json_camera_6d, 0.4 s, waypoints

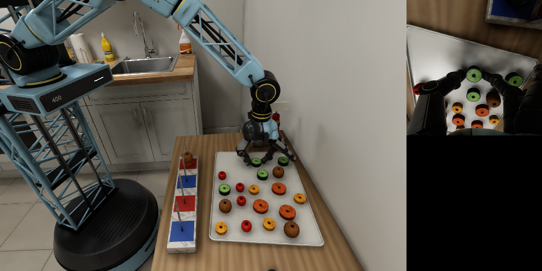R 196 88 772, 6 82 56, 99 -11 4, 33, tips 0 -30 176, 30 123 158, 0 27 177, -30 123 158. Camera 546, -7 -83 -56
{"arm": {"position": [0.196, 0.088, 0.772], "rotation": [-0.097, -0.555, 0.826, 0.993, -0.108, 0.044], "gripper": 0.033, "thumb": [0.000, -0.030, 0.176], "index": [0.030, 0.123, 0.158], "middle": [0.000, 0.027, 0.177], "ring": [-0.030, 0.123, 0.158]}}

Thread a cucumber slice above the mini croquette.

{"arm": {"position": [0.174, 0.053, 0.747], "rotation": [-0.084, -0.555, 0.827, 0.994, -0.105, 0.030], "gripper": 0.017, "thumb": [0.000, -0.021, 0.174], "index": [0.030, 0.110, 0.168], "middle": [0.000, 0.016, 0.175], "ring": [-0.030, 0.110, 0.168]}}
